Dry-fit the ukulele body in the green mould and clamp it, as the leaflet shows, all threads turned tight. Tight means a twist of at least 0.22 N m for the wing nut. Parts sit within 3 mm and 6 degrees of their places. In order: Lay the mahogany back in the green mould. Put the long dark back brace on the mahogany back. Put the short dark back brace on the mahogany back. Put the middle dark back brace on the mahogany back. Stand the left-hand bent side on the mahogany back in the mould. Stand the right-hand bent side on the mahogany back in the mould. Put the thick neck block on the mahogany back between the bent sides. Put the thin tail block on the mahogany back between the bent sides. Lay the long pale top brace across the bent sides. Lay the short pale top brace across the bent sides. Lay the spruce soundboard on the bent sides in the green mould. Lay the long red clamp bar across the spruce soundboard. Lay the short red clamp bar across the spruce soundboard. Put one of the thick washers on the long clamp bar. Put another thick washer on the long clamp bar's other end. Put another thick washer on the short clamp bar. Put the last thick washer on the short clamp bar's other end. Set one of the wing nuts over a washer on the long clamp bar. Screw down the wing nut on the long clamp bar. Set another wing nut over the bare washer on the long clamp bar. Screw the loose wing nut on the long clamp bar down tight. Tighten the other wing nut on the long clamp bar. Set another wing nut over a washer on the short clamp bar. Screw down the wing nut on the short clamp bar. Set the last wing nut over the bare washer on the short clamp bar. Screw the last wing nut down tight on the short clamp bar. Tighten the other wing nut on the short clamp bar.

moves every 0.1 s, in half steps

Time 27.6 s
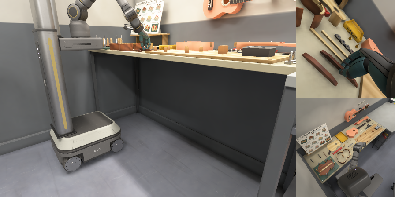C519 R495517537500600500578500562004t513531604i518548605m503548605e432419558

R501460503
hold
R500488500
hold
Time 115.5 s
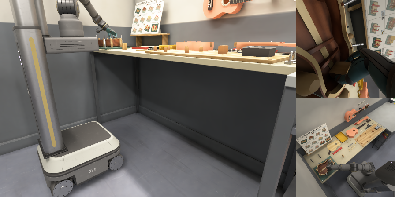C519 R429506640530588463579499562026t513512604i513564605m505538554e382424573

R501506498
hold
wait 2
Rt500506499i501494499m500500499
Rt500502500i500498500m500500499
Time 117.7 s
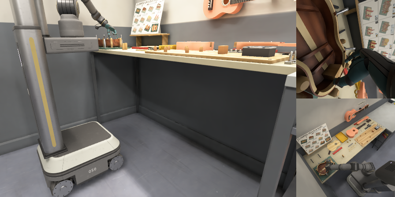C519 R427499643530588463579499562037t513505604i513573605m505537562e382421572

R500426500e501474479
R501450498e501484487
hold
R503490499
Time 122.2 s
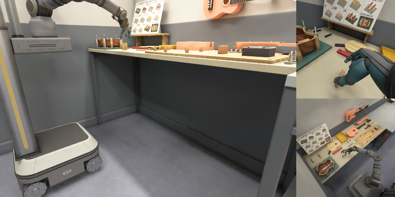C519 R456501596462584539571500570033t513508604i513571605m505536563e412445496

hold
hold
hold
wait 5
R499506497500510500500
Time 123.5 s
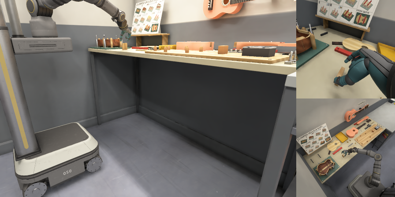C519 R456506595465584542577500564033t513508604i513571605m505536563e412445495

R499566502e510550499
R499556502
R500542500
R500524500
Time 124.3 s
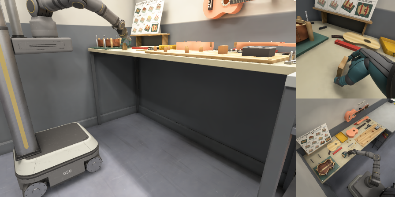C519 R456517595466584542578500563033t513508604i513571605m505536563e413452495

hold
Rt500505500i500495500
hold
Rt500505500i500495500
Rt500504500i500495500
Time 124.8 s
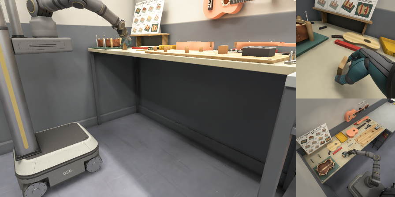C519 R456517595466584542578500563026t513513604i513566605m505536563e413452495

Rt500504500i500495500
Rt500504500i500495500
Rt500502500i500498500
Rt500506499i500494499m500500498
Rt500510498i501490498m500500497
Rt500510498i501490498
Rt500512498i501489498m500500497
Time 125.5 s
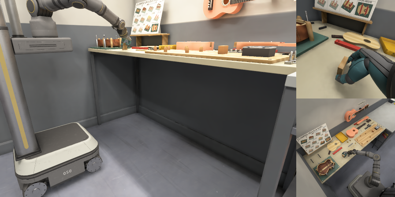C519 R456517595466584542578500563022t513515604i513563605m505537560e413452495

Rt501512498
Ri501489498m500500497
hold
hold
Rm500500498
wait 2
Rm500500498
hold
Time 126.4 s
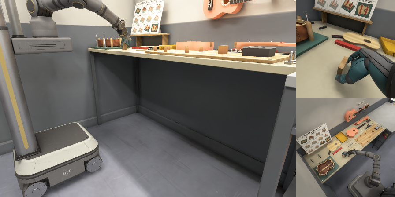C519 R456517595466584542578500563022t513515604i512563605m505537555e413452495

hold
Rm500501499
R503494499
R502484501
R500472500
R500460500
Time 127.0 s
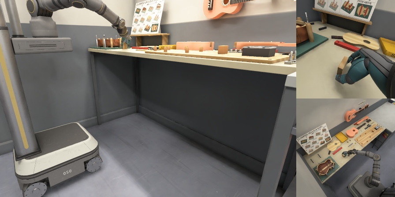C519 R456515595466584542578500563023t513515604i512563605m505538553e413451495

R500460500
R500472500
hold
hold
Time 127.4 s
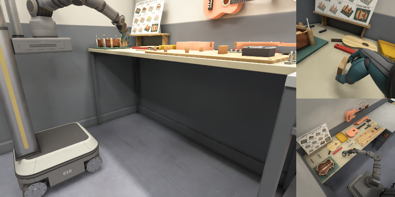C519 R456510595466584542578500563023t513515604i512563605m505538553e412449494

R500498500
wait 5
R499500502
hold
hold
hold
hold
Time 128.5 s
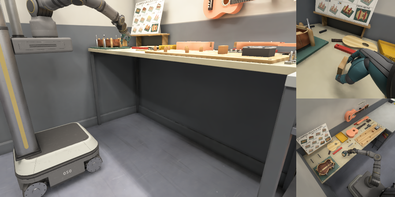C519 R456510595466584542578500563023t513515604i512563605m505538553e412449494

Re499482506
Re498468515
Re496458518
Re496460521
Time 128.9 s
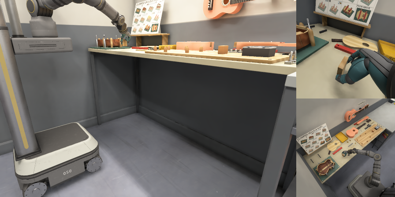C519 R456510595466584542578500563023t513515604i512563605m505538553e412445496

hold
hold
hold
hold
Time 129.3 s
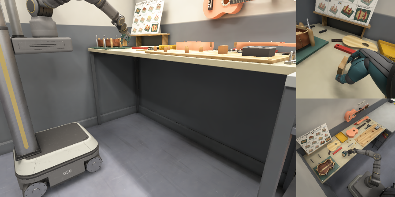C519 R456510595466584542578500563023t513515604i512563605m505538553e412442498

hold
R486486522
R472474549e499478528
R454460578e499468547
R443454596e497460562
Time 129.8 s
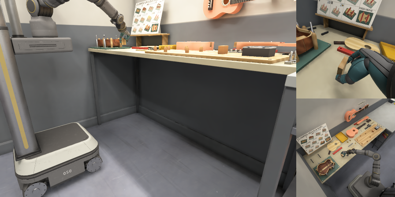C519 R452507601466584542578500563023t513515604i512563605m505538553e412439501

R436450608
R432450613503500499500
R431452615
R430456614
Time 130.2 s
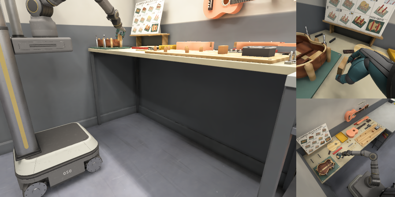C519 R442499619466584543578500563023t513515604i512563605m505538553e410431515

R425462614
R423468613e454458605
R419476612
R417482611
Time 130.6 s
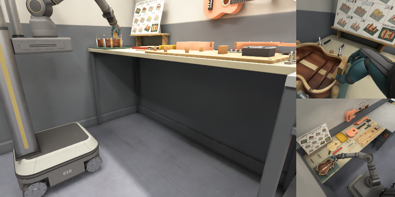C519 R430494638466584543578500563023t513515604i512563605m505538553e404424532

R415488612
R413494611
R413496611500502500500
R412498608
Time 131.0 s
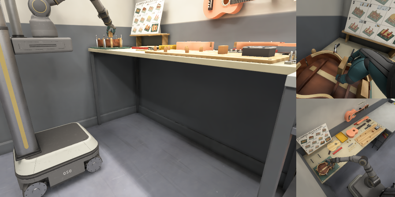C519 R416493656466583543578500563023t513515604i512563605m505538553e396424548

R412498608e439530591
R414500605e440540585
R425500590e448542573
R441500572
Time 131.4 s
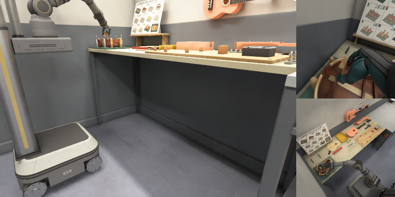C519 R404493672466584543578500562023t513515604i512563605m505538553e387430562

R464498543
hold
R496498507
hold
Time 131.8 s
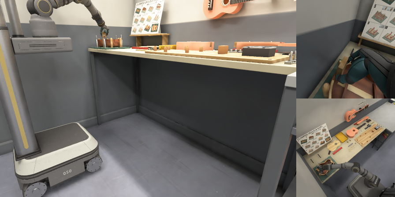C519 R398493679466584543578500562023t513515604i512563605m505538553e384434566

hold
hold
R499510497502500501500
R499522497
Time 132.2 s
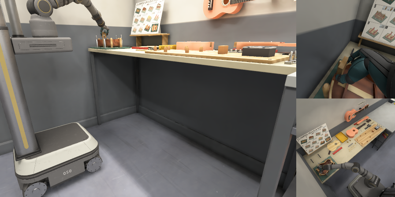C519 R398494679466583543578500562023t513515604i512563605m505538553e384434566

R499538497
R501550498
R503554499
R502552501
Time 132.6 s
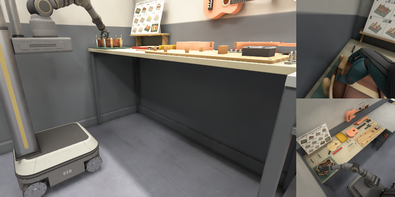C519 R398501680465583544578500562023t513515604i512563605m505538553e384436568

R498544503
R494534506
R493522507
R496514507
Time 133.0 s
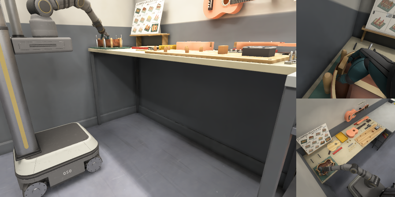C519 R397507681466583544578500562023t513515604i512563605m505538553e383440570

R498510503
R497508501
R500508500
R500508500
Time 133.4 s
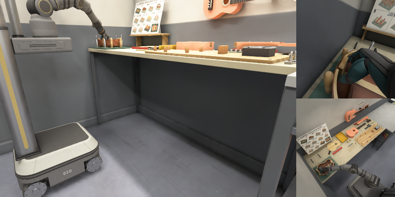C519 R396508681466583544578500562022t512515604i512563605m505538553e382442570

hold
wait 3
Rt501506499i501494499
Rt501500500i500499500
Rt500499500i500501500
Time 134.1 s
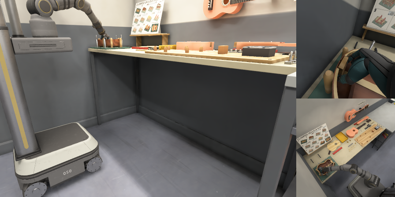C519 R397509681466583544578500562024t512514604i512564605m505538553e382442571

Rt500498500i500501500
Rt500498500i500502500
Rt500497500i500503500
Rt501496500i500504500
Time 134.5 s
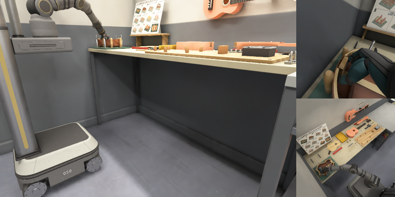C519 R396509681466583544578500562027t511512604i512566605m505538553e382442571

Rt501496500i500504500
Rt501496500
Ri500503500
R502492497
R506482490t502498500i501502500
R512468484
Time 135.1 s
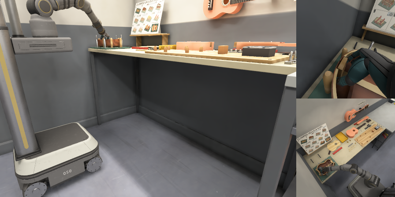C519 R397508681466583544578500562033t512508604i513569605m505538553e383441570

R515458479t501500500m500500501
R516440482t500502500i500499500m500499505
R510418487m500500505
R505406491m500500505e506460475
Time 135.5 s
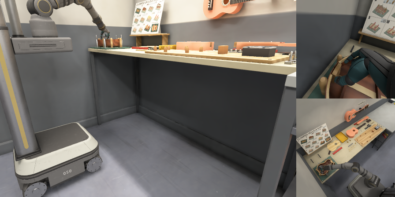C519 R399498678466583544578500562031t513509604i513569605m505537557e385436567

R503408495m500500505e503466480
R502430497e499476486
R501456498e500486493
Rm500500501e499494497
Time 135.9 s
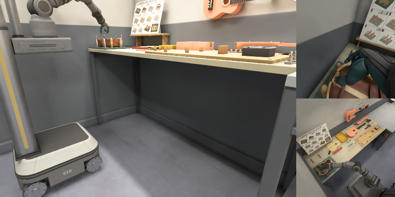C519 R399487678466583544578500562030t513510604i513569605m505537562e385431564

R501492498m500500501
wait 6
R502498497
hold
hold
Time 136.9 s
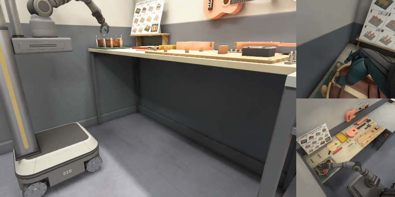C519 R399487678466583544578500562030t513510604i513569605m505537562e385430564

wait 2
Rt500499501i500501501
Rt500495501i500506501
Rt500488501i500513500
Rt500484499i500515499
Rt500485498i500514498
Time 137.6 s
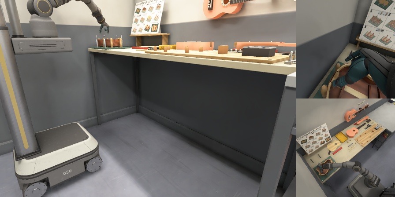C519 R399487678466583544578500562048t513499605i513581606m505537562e385430563

hold
hold
hold
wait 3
Re490494505
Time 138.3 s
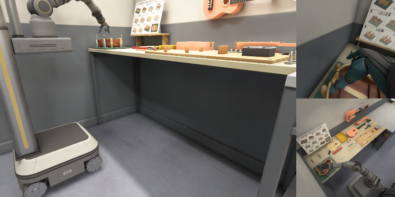C519 R399487678466583544578500562060t513489603i513588604m505537562e385430563

Re482490506
hold
hold
hold
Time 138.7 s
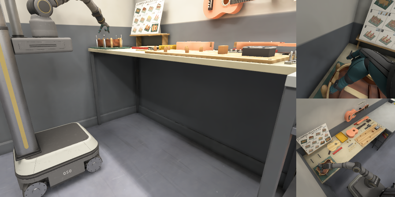C519 R399487678466583544578500562060t513489603i513588604m505537562e383429564

hold
hold
R514482481e505480484
R531464458e515464465
R548444433e531450439
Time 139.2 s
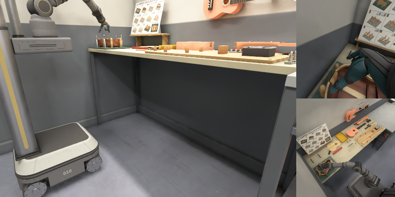C519 R401485675466583544578500562060t513489603i513588604m505537562e383427562

R557434420
R553438425
R543448437
R527466460
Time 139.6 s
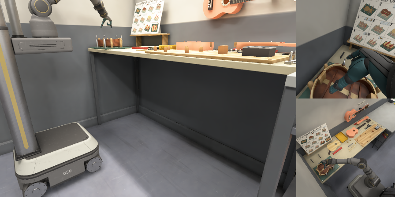C519 R409475664466583544579500562060t513489603i513588604m505537562e388419551

hold
hold
hold
hold
R503498499
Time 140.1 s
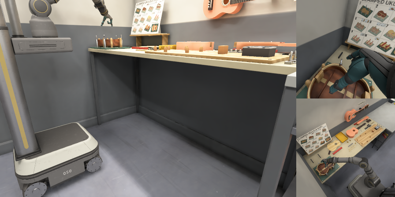C519 R410473661466583544578500562060t513489603i513588604m505537562e389418548

R510498499501502498500
R533494497503506495500
R566486492510512487500
R605476482515518479500e508498486
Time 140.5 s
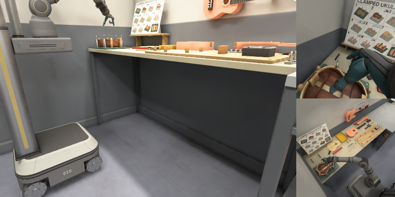C519 R417472661471583547581495559060t513489603i513588604m505537562e389418548

R637466472520522472500e513496480
R663454457524522465500e515496476
R677444442527520460500e515494472
R678438424526514457500e513492468
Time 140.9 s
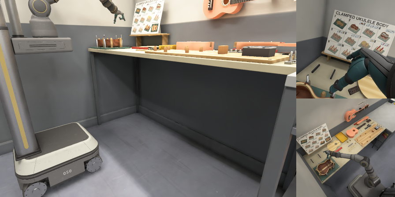C519 R444465654493580560584472547060t513489603i513588604m505537562e392417544

R671438406522506457500e513490463
R655448389511494460500e513490463
R638462376498486461500e514492462
R615486359481478470500e513492461
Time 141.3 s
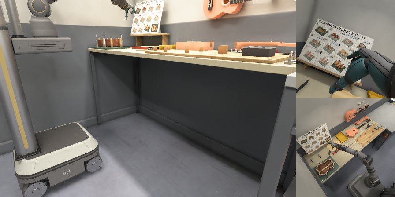C519 R466457639508575566575452545060t513489603i513588604m505537562e394416538

R593514341463476480500e514494459
R579538319451478491500e512494458
R566556298440486503500e509492459
R555566282433494513500e505492461
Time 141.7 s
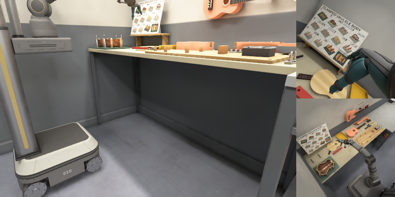C519 R481463607507589544565462566060t513489603i513588604m505537562e396415531

R544566273429504520500e505494465
R532558273430512525500e503494469
R520546284435518526500e501496472
R510532309443522524500e499496478
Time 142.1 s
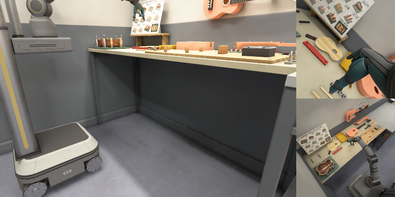C519 R486472570496600509572497570060t513489603i513588604m505537562e397414526

R505522343453520518500e499498483
R501512388466516514500
R499506433479510508500
R498502468
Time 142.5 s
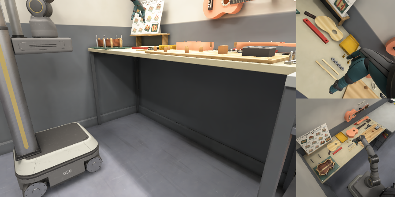C519 R485474551488599491577515562060t513489603i513588604m505537562e396413523

hold
hold
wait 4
R501500503
hold
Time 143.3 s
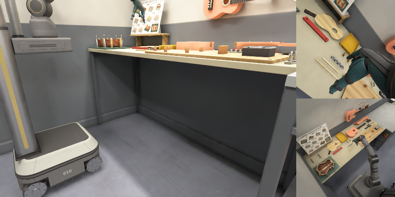C519 R485474551488599490577516562060t513489603i513588604m505537562e396413523

hold
hold
R502530501t500502501i500497501
R503562502t500507502i500492500
R506598501t500510498i500488493
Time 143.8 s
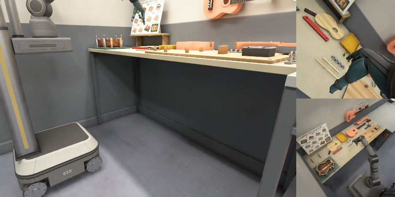C519 R485477551488599490577516562059t513490604i513586605m505537562e397414524

R507620500t500512493i500488489
R509632501t500511489i500497494
R508634503t500503495i500498495
R506618501t500503495i500500498
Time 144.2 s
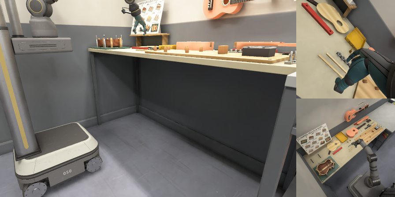C519 R487498551488599490577516562037t513505596i513573597m505537562e402420524

R504594500t500504500i500495499m500500499
R503558499t500502497i500500499m500499500
Rt500503500i500496499m500500499
Rt500507500i501493499m500500498
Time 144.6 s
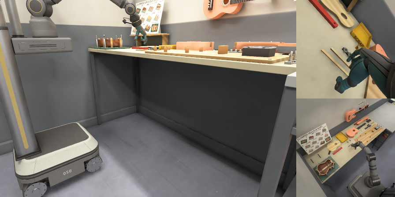C519 R487510551488599490577516562033t513508595i513571595m505536562e406425524

Rt500499498i500501499m500500501
R500500500502500501500t500497498m500500501
hold
hold
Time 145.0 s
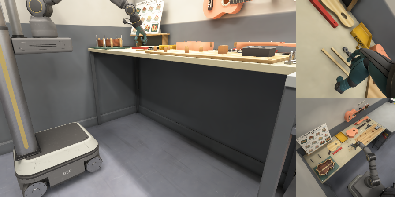C519 R487511551488599491577515562033t513508593i513571594m505537562e406425523

Ri500501500
R501510498
R502532497
R503550495498502499500
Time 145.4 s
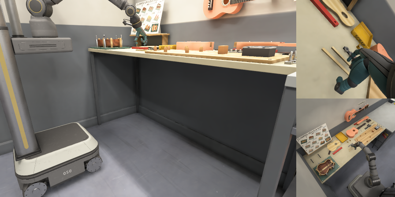C519 R488513551487599491577516562034t513507593i513571593m505537562e407426523

R503554495
R500544496
R496530495
R491516492
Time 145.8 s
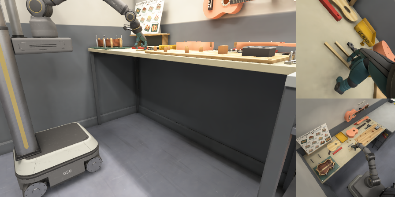C519 R488520550488599490578516561034t513507593i513571593m505537562e409430523

R484508488
R481502486
R481498486
R486490489
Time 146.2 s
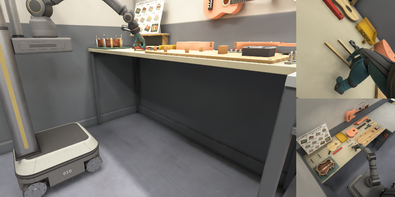C519 R485521548488599490578515561034t513507593i513571593m505537562e408428521

R494478494
R500474500
hold
hold
